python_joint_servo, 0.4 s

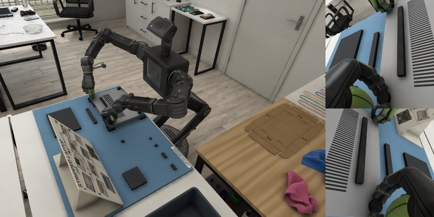R joints 110 60 -118 109 114 -43 -30, 449 -191 55, 0 -1 -100, 40 92 -1, 18, tips 15 30 124, 23 63 125, 7 63 125, -9 40 58, -21 40 53. L joints 109 47 -117 113 98 -37 -1, 448 104 55, 0 0 -100, -47 88 1, 18, tips 15 -30 124, 24 -62 125, 6 -62 125, -10 -41 57, -21 -40 52. Torso joints 257. Base. Camera 782 1019 954, -47 -61 -64, -83 56 7
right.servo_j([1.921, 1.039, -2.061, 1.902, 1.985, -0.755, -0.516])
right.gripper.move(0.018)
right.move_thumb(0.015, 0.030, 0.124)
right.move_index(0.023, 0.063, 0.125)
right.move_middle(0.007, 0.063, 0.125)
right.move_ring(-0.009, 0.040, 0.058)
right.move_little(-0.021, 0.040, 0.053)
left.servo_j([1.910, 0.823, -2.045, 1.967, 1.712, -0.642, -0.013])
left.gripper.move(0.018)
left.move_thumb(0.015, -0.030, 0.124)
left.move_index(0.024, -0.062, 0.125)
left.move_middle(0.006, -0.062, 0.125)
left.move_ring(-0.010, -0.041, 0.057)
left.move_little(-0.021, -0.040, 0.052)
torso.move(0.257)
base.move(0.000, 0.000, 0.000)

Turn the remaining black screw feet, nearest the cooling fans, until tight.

right.servo_j([1.989, 1.068, -2.120, 2.109, 1.355, -0.728, 0.492])
right.gripper.move(0.004)
right.move_thumb(0.016, 0.040, 0.121)
right.move_index(0.022, 0.059, 0.124)
right.move_middle(0.006, 0.057, 0.123)
right.move_ring(-0.010, 0.042, 0.056)
right.move_little(-0.021, 0.041, 0.052)
left.servo_j([1.726, 0.778, -1.828, 1.736, 2.136, -0.935, -0.859])
left.gripper.move(0.003)
left.move_thumb(0.015, -0.042, 0.121)
left.move_index(0.023, -0.056, 0.124)
left.move_middle(0.006, -0.057, 0.123)
left.move_ring(-0.011, -0.043, 0.056)
left.move_little(-0.022, -0.042, 0.051)
